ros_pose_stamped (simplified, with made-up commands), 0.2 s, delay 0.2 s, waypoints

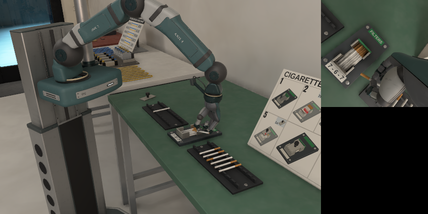R 535 181 53, -29 -59 -75, 23 72 -65, 0, tips 17 37 106, 19 53 108, 7 43 69. Base. Camera 1107 -672 590, -61 69 -38, 76 64 -6
pose: {position: {x: 0.5348, y: 0.1809, z: 0.0531}, orientation: {x: -0.163, y: -0.922, z: 0.337, w: 0.098}}
gripper: {position: 0.0000}
thumb: {thumb_x: 0.0174, thumb_y: 0.0370, thumb_z: 0.1060}
index: {index_x: 0.0189, index_y: 0.0533, index_z: 0.1081}
middle: {middle_x: 0.0068, middle_y: 0.0434, middle_z: 0.0688}
base: {forward: 0.0000, left: 0.0000, turn_left: 0.000}

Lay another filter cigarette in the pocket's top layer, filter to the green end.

pose: {position: {x: 0.5078, y: 0.1974, z: 0.0531}, orientation: {x: -0.514, y: -0.804, z: 0.253, w: 0.161}}
thumb: {thumb_x: 0.0175, thumb_y: 0.0389, thumb_z: 0.1051}
index: {index_x: 0.0188, index_y: 0.0511, index_z: 0.1069}
middle: {middle_x: 0.0067, middle_y: 0.0433, middle_z: 0.0694}
base: {forward: 0.0009, left: 0.0000, turn_left: 0.000}
